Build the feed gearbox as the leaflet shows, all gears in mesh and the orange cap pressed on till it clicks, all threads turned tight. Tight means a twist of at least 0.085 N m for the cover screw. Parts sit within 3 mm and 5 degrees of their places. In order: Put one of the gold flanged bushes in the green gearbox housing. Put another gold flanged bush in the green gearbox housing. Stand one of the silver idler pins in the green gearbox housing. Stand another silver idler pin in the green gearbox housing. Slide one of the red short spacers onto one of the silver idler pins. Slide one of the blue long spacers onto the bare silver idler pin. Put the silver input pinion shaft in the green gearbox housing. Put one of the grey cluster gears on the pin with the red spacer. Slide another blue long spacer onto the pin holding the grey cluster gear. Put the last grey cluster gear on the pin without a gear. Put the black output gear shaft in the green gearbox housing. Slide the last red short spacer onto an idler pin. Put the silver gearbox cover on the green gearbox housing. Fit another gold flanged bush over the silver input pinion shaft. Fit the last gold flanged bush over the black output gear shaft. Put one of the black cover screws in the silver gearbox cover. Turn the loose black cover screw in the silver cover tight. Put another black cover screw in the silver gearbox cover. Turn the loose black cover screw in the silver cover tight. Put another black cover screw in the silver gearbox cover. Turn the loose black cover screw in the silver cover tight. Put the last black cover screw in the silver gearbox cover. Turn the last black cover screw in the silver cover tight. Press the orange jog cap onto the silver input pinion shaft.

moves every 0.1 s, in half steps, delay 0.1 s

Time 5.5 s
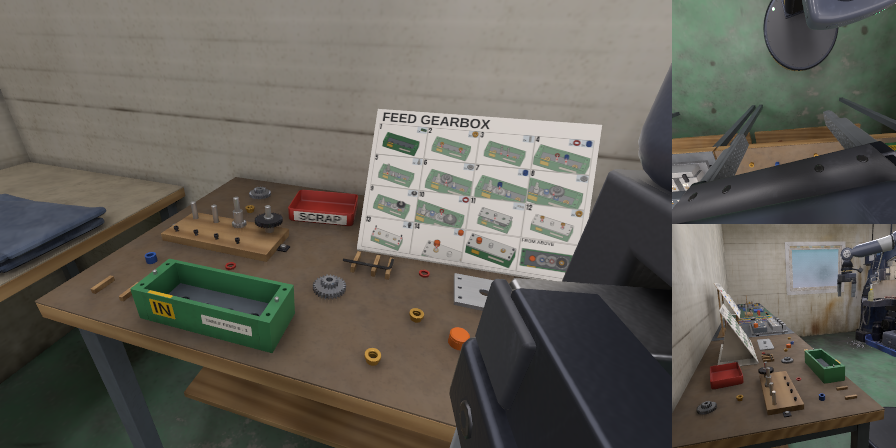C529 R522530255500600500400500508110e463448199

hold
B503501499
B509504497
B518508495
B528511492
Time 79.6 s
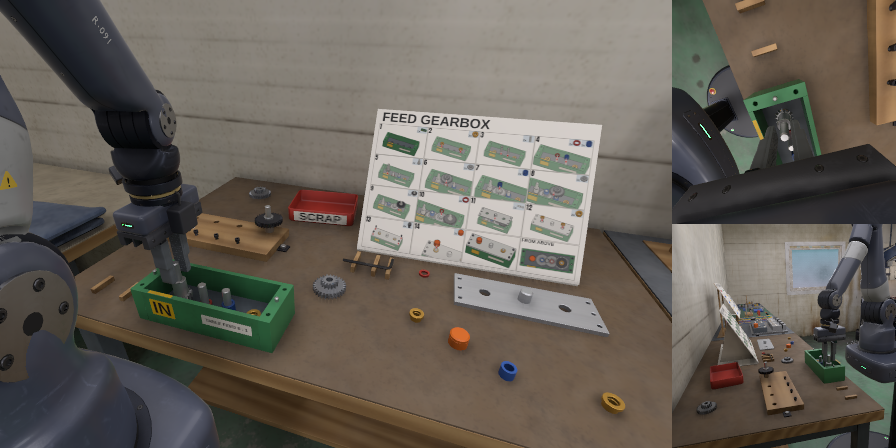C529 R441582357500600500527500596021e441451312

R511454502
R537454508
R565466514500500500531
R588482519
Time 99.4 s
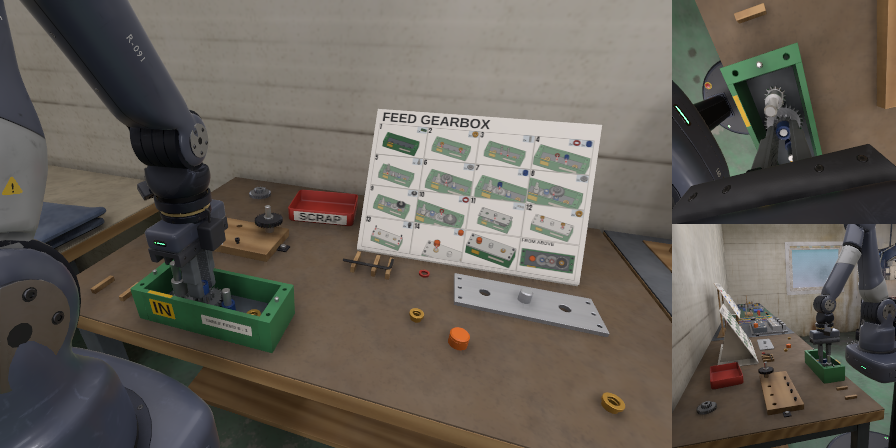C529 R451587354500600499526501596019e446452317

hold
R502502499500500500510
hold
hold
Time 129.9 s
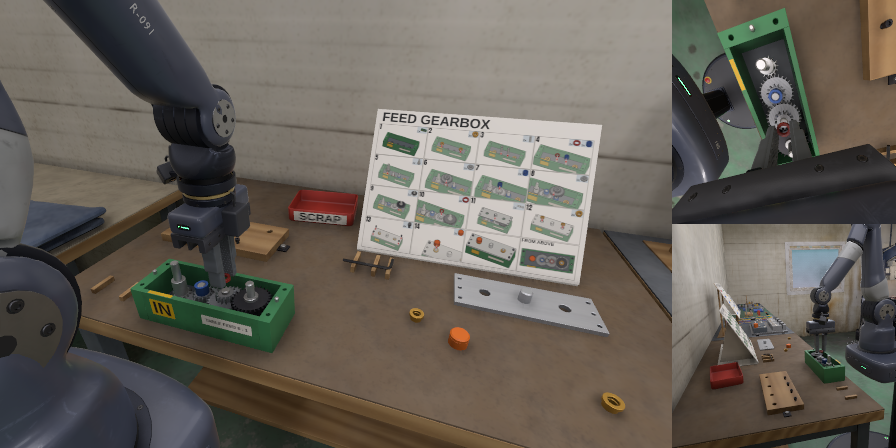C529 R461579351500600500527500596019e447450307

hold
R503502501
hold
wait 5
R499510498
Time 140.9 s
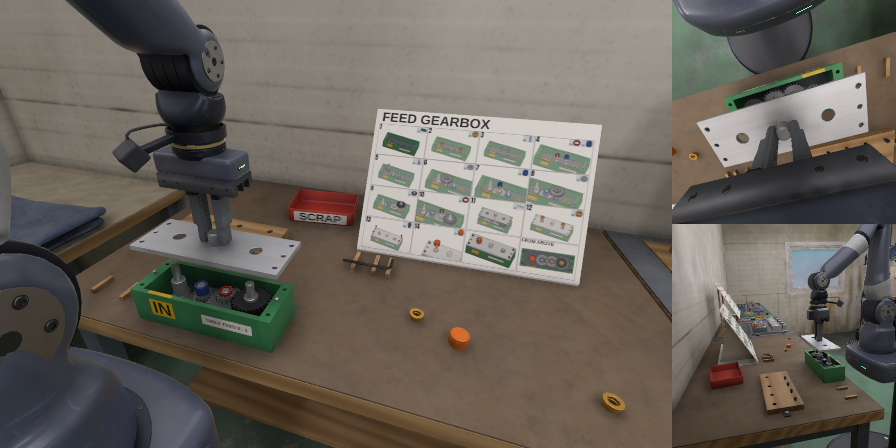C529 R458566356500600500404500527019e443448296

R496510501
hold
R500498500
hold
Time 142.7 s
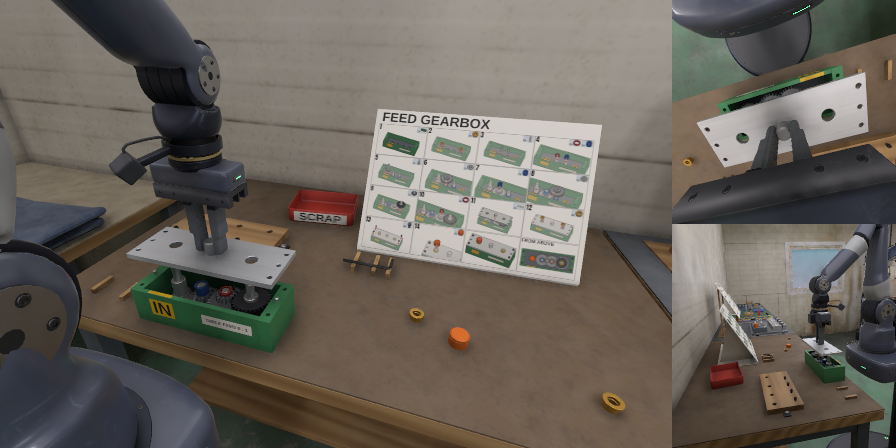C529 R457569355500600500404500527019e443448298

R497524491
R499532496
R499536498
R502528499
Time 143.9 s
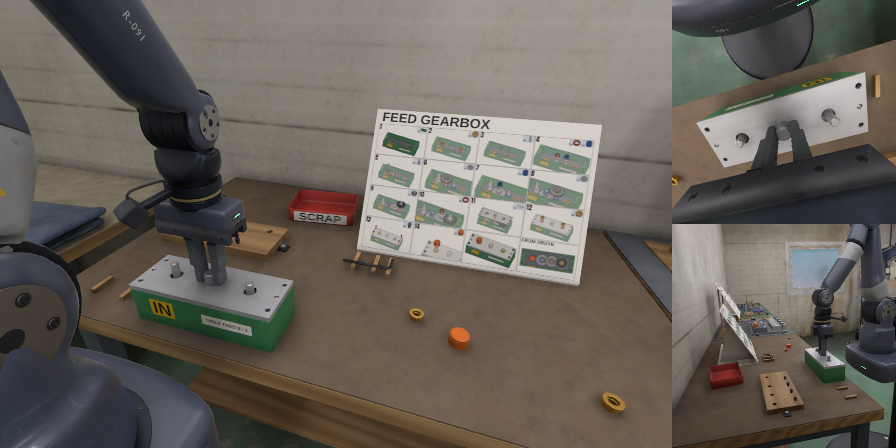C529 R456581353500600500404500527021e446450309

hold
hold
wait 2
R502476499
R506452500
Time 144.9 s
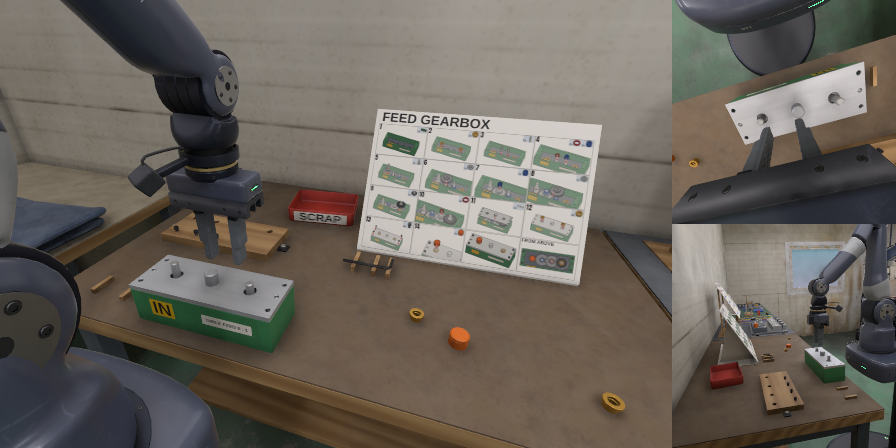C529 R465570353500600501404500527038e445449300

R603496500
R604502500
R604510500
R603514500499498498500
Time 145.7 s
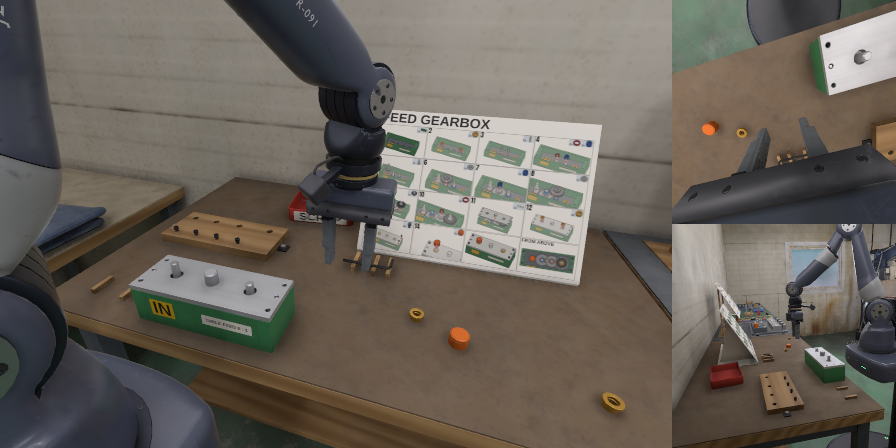C529 R509574354499600500404499526043e464454312

R594540499
R589546499
R573550501
R553550500
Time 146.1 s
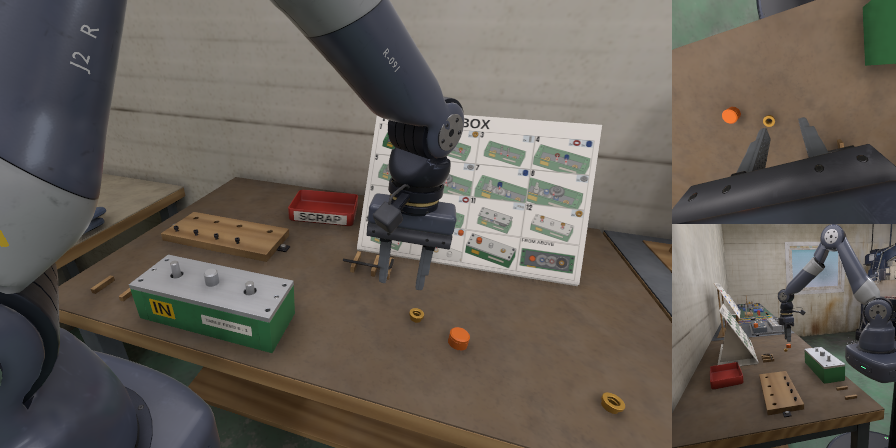C529 R529583354499600500404499526043e480462318

R532540499
R515530499
R504520500
R502512499
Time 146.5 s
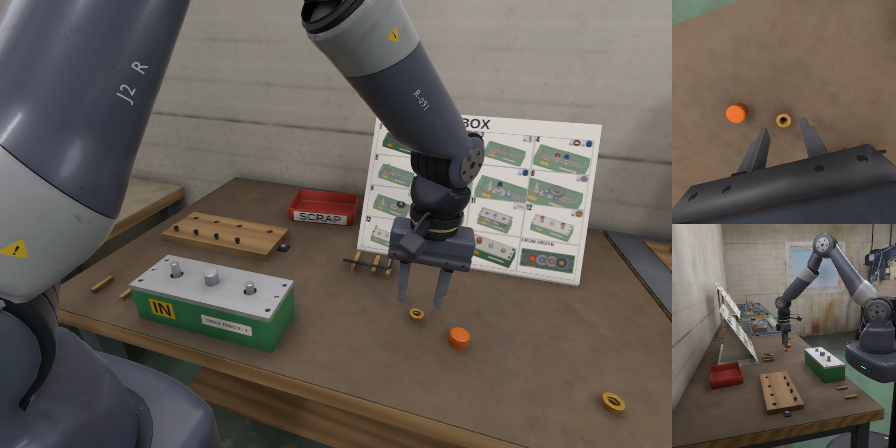C529 R535591355499600500404499526043e489468321

R500506500
hold
hold
hold
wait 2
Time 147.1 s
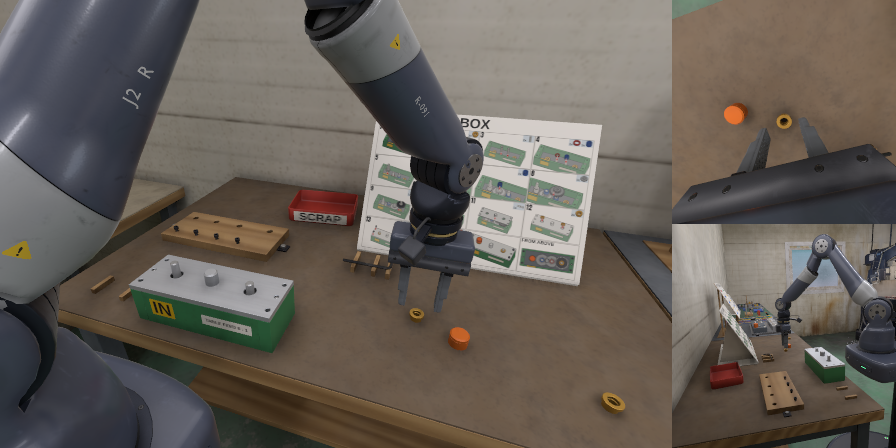C529 R536592355500600500404500526043e490469322

hold
R497498499
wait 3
R497508497
R497518497
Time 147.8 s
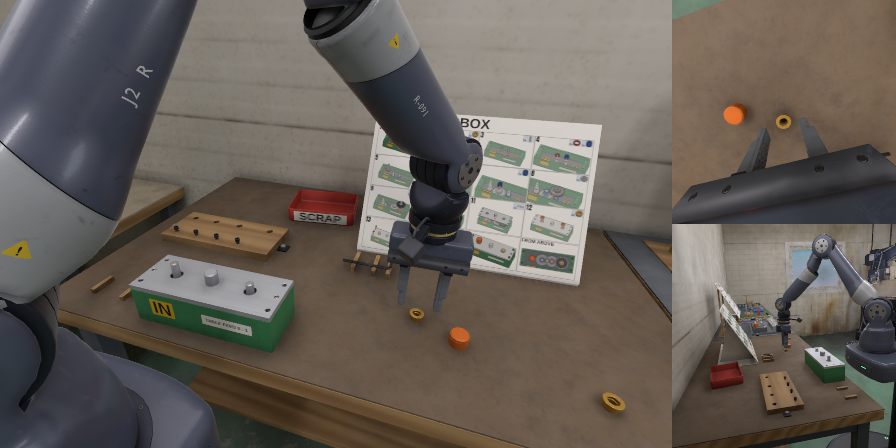C529 R535592355500600500404500526043e490469322

R497522497
R497518497
R499510498
hold
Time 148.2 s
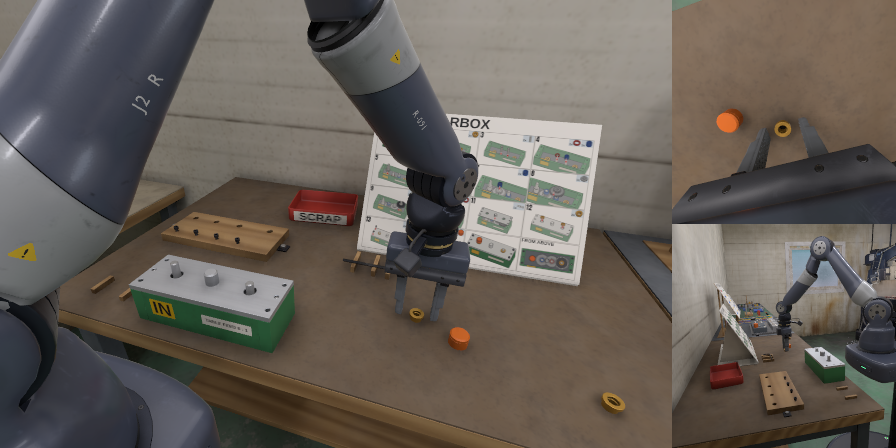C529 R535597354500600500404500526043e491471323

hold
R499498498500500500460
R499498498500500500460
R497498499500500500461
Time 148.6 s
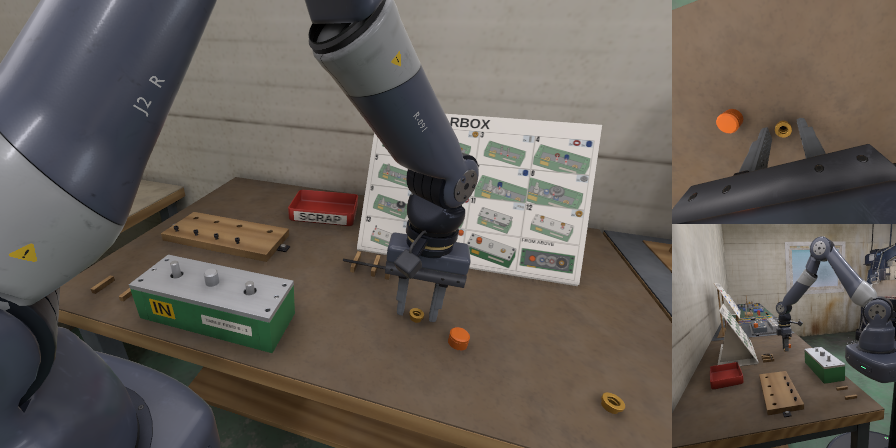C529 R535597354500600500404500526035e492471323

hold
hold
R500500500
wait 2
R499468498
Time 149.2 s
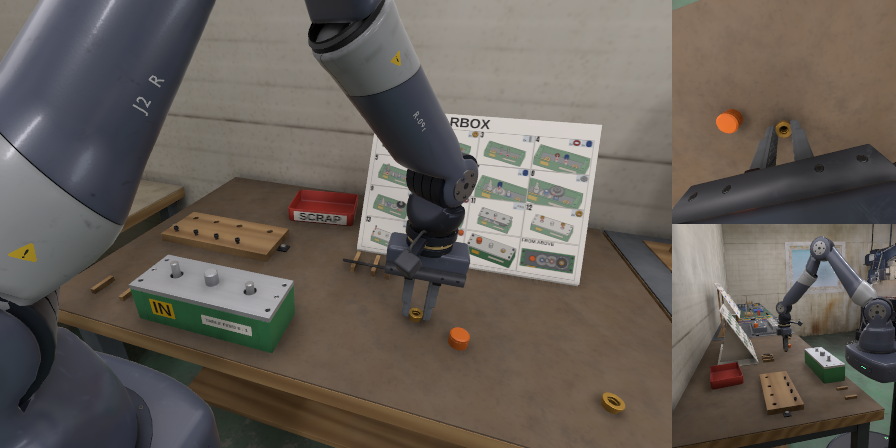C529 R535597354500600500404500526021e492471323

R496438500
R477422500
R454422502
R430430502
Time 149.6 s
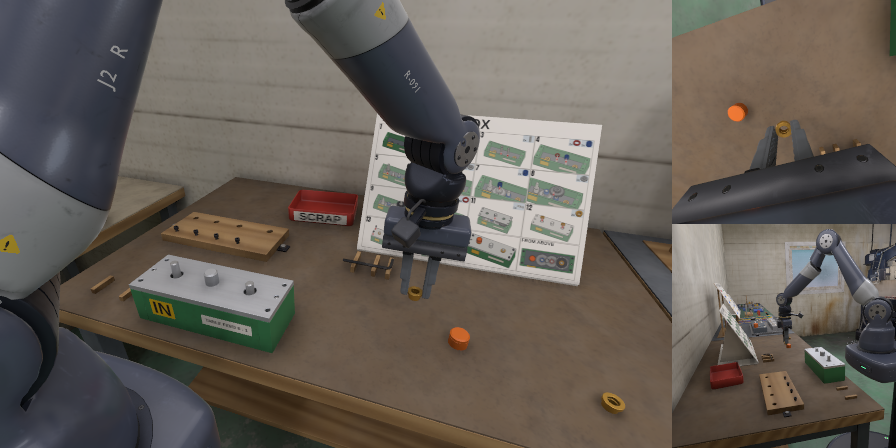C529 R531583354500600500404500526021e485465320

R413444502
R403456502
R399462503
R400468505
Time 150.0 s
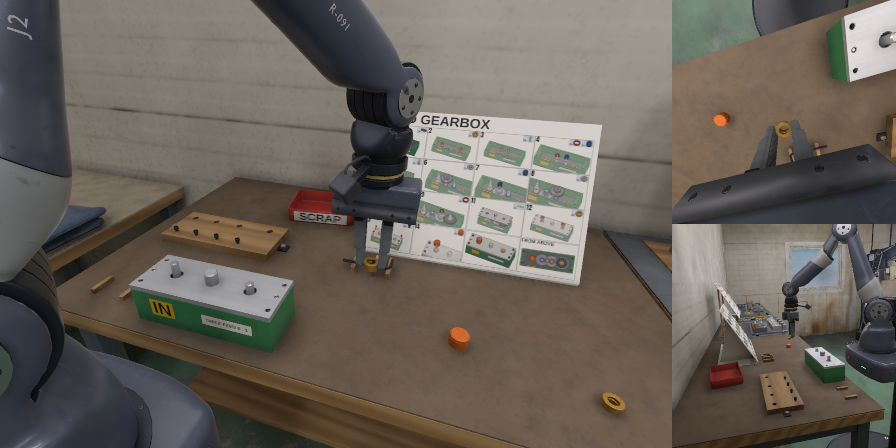C529 R512572355500600500404500526021e469456313

R400474505
R397478504
R393482503
R393484503
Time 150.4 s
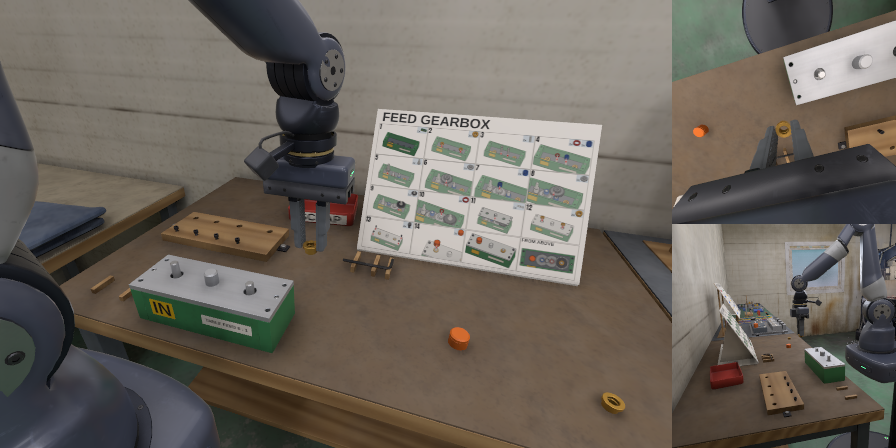C529 R490566356501600500404501526021e454450306

R393488505
R396492507
R393496505
R393500505
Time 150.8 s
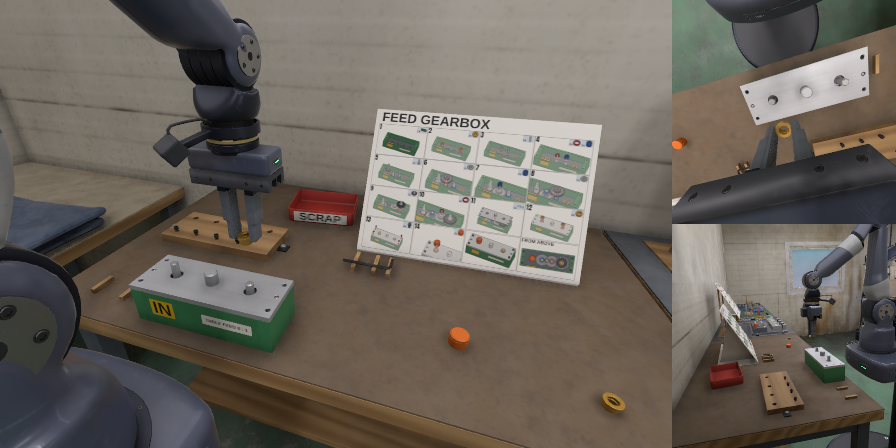C529 R466564356501600500404501526021e445448298

R398506506
R410516505
R427524504
R454526502
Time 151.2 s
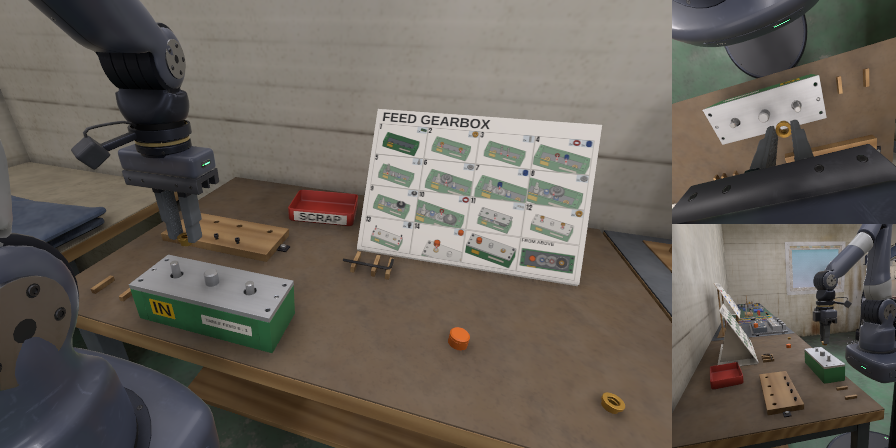C529 R446566357501600500404501526021e442448295

R477524502
R492518501
R498512501
hold
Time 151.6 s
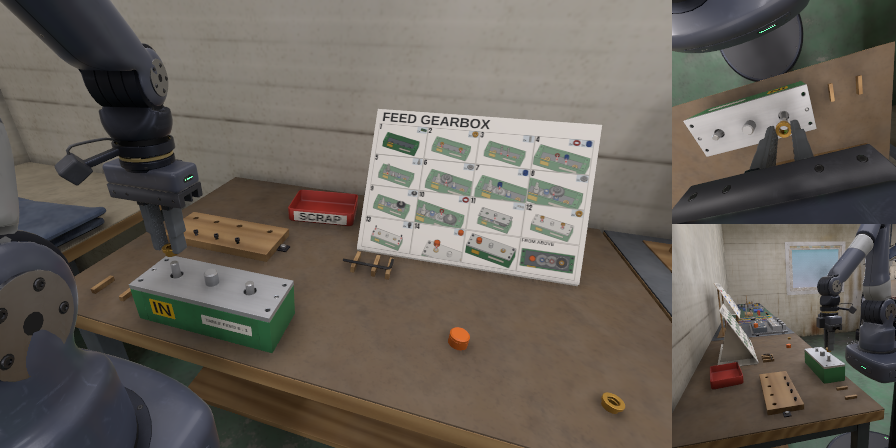C529 R441570357500600500404500526021e441449300

R502502499
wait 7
R502500499
hold
R502500499
hold
hold
hold
hold
hold
R500510500
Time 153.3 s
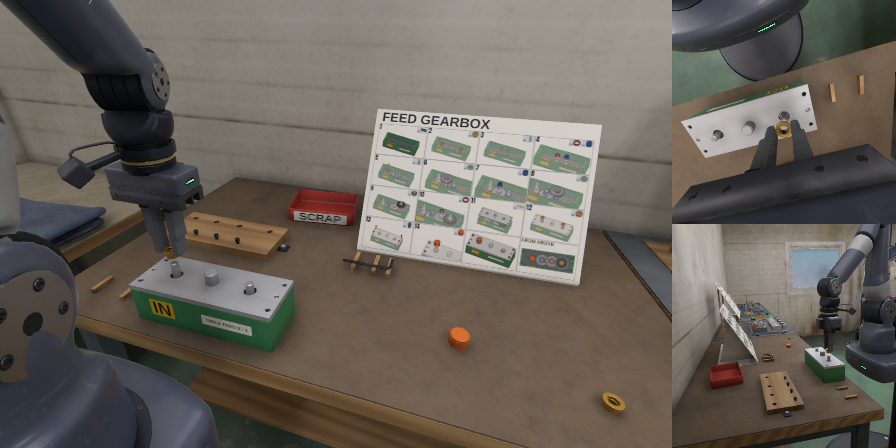C529 R441571357500600500404500526021e441449301

R499520498
R499524498
R499526498
R502526499
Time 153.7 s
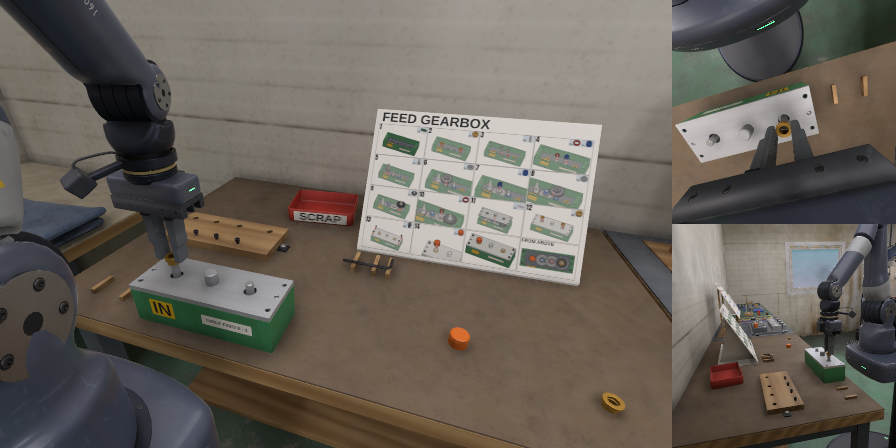C529 R441575357500600500404500526021e441449305

R502526499
R502522499
R499518498
R500510500
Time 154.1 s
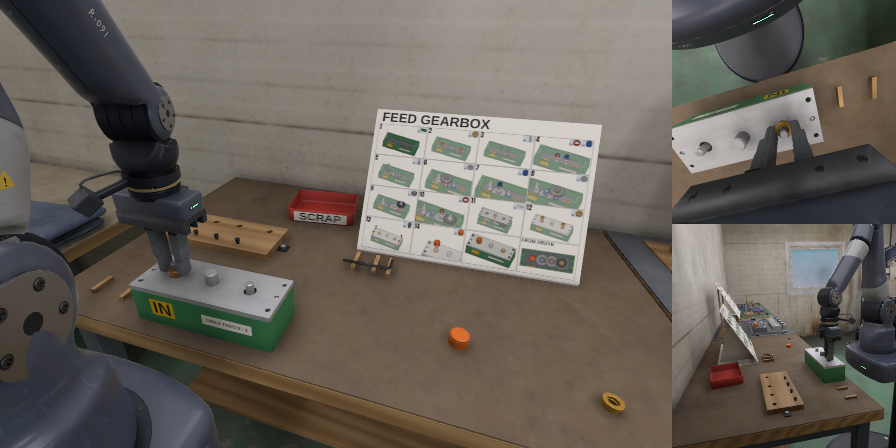C529 R441581357500600500404500526021e441451311

hold
hold
R502502499500500500511
hold
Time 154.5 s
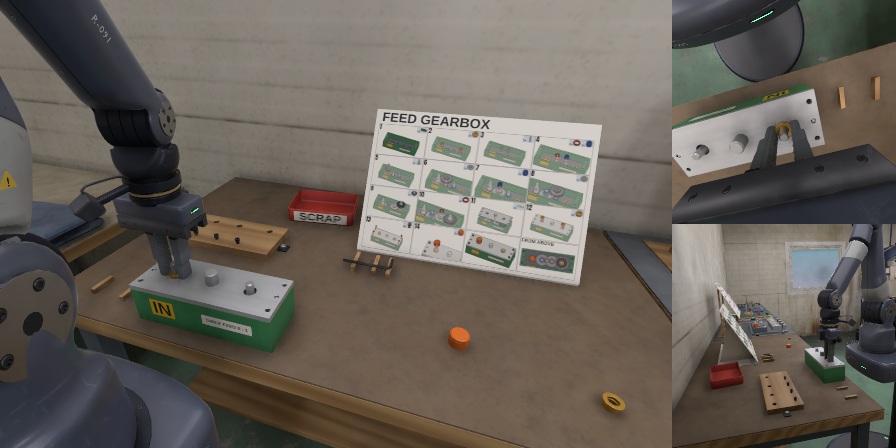C529 R441582357500600500404500526021e441451312

hold
hold
hold
hold
R500472500
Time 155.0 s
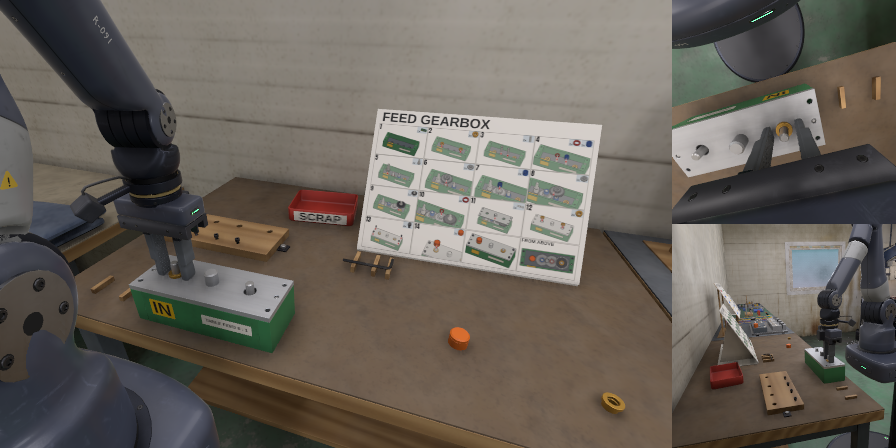C529 R441582357500600500404500526032e441451313

R506446498
R528442490
R556452484500500500511
R580466479
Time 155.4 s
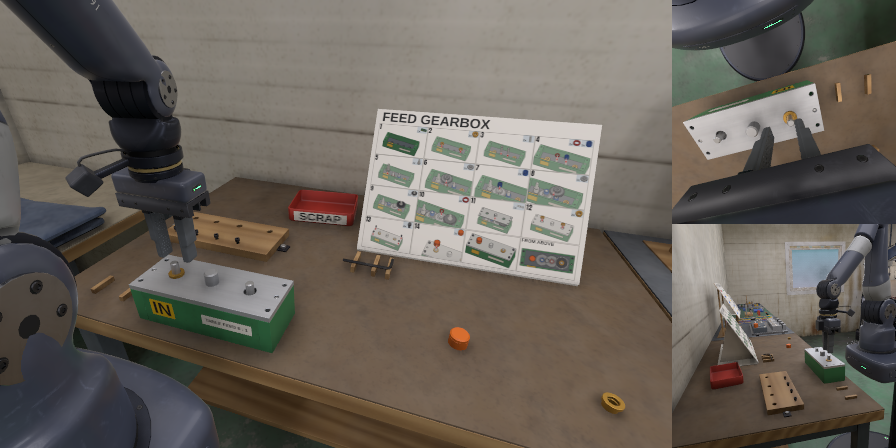C529 R445572356500600500403500526033e442449302

R595478474
R600486471
R602490471
R605496472
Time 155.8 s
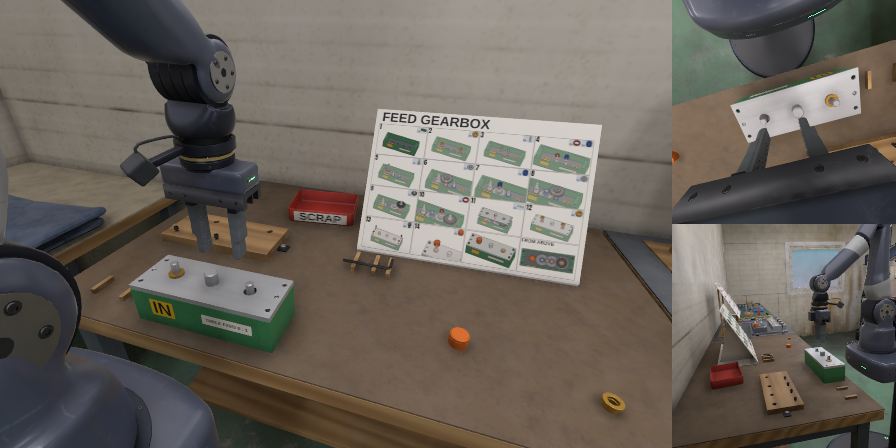C529 R465567351499600500404499526043e443448295

R602500471
R602502471
R602502471
R605504472
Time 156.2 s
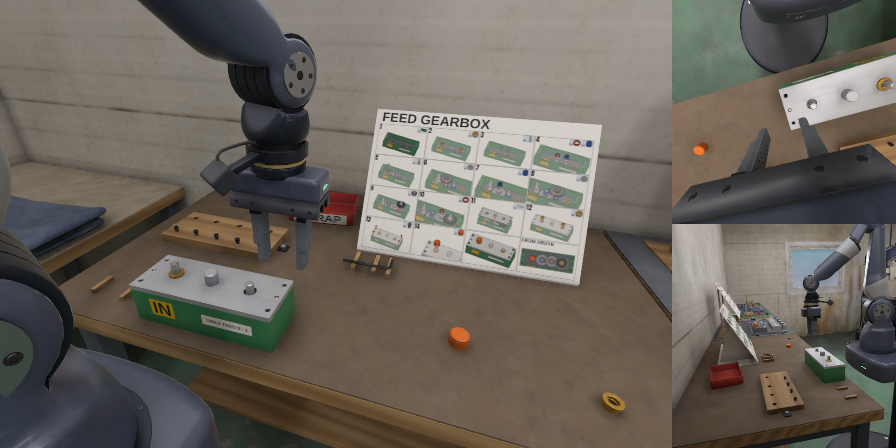C529 R487567345499600501404499526043e448448298

R605508472
R602510471
R602510471
R602510471
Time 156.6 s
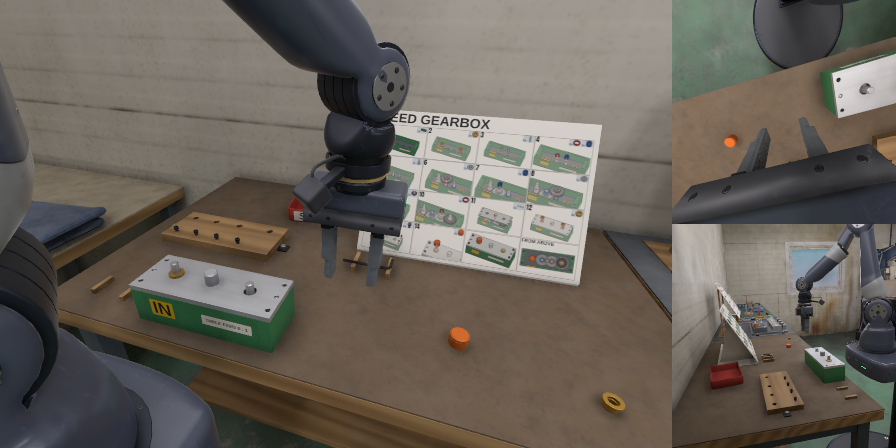C529 R510568339499600501404499526043e459451302

R603512473
R603514473
R602516471
R600518471
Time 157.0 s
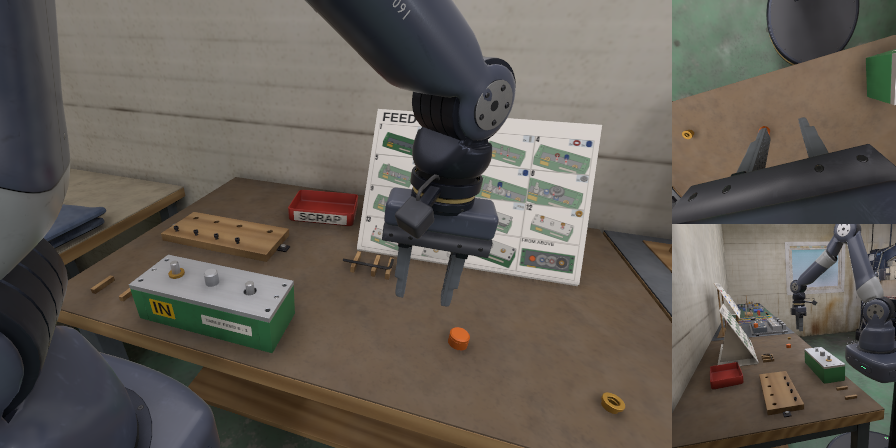C529 R532571333499600501404499526043e473455305

R600520471
R600520471
R598522472
R597524473
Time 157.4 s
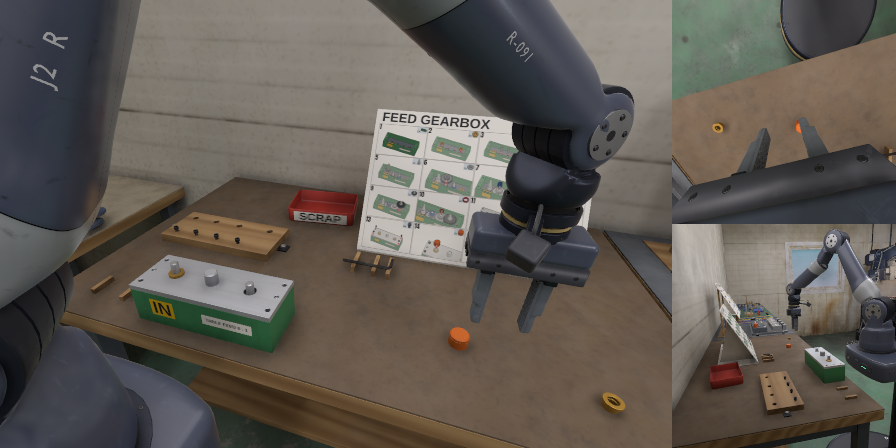C529 R552574328499600500404499526043e489463305

R597526473
R597532473
R593536474
R579538477
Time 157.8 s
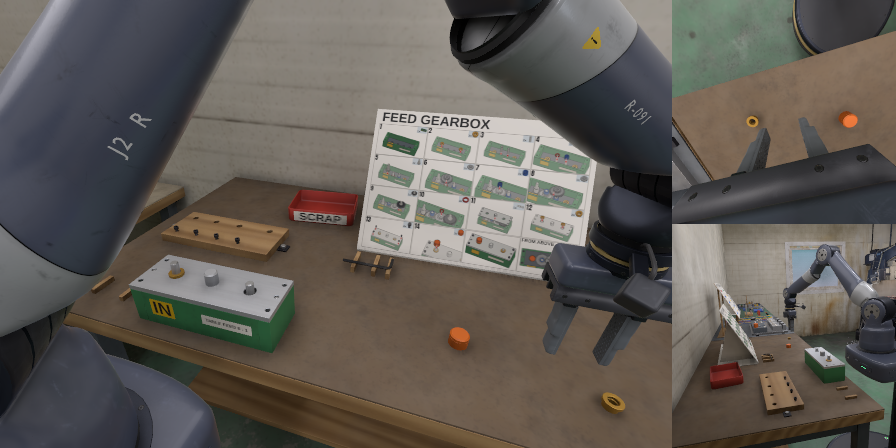C529 R576582322499600500404499526043e505475304

R564538483
R541534489
R521526494
R508518497
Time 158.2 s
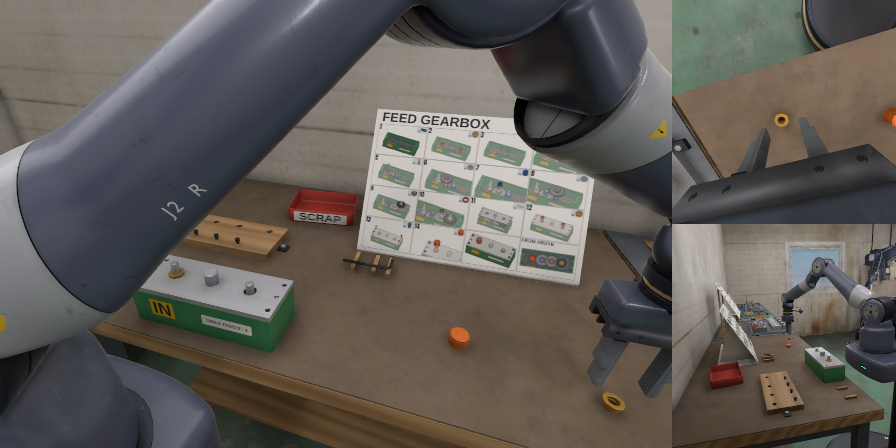C529 R588590319499600500404499526043e516488303

R502512499
hold
R498500501
hold
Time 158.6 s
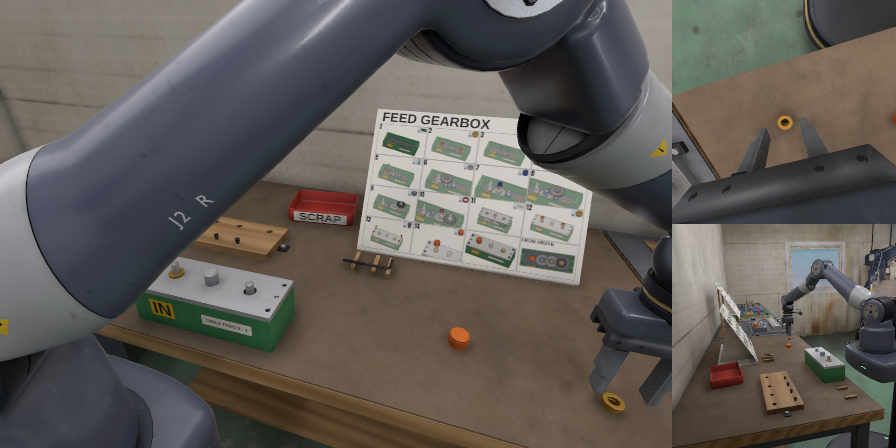C529 R589592318500600500404500526043e517491303

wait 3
R496498500
hold
hold
R498498501
hold
R498500501
R497508499
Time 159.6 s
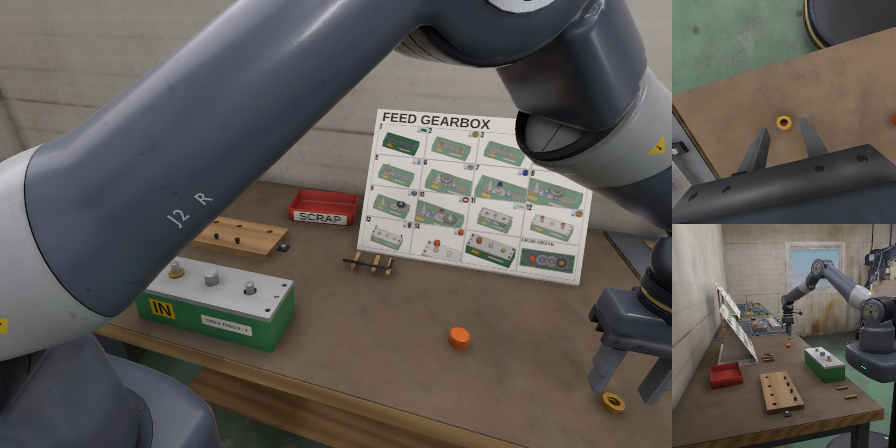C529 R588592319500600500404500526043e517490303

R496518500
R496520500
R497516499
R499508498
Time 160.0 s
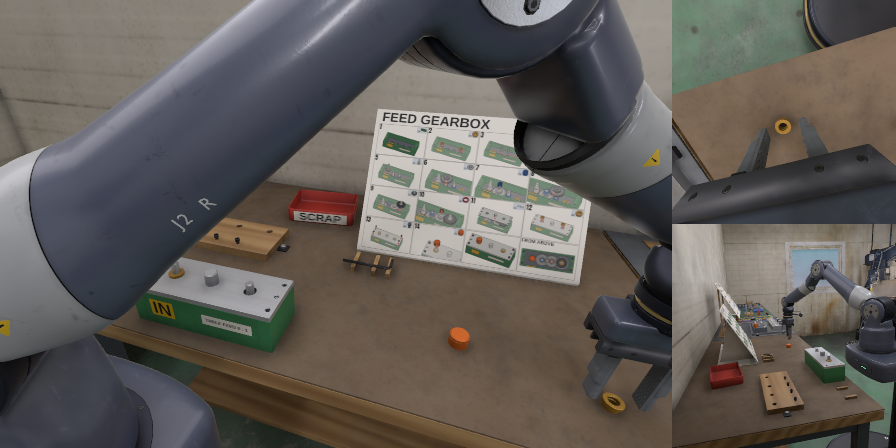C529 R588595318499600500404499526043e518491303

hold
hold
R498498501500500500460
R498500501500500500460
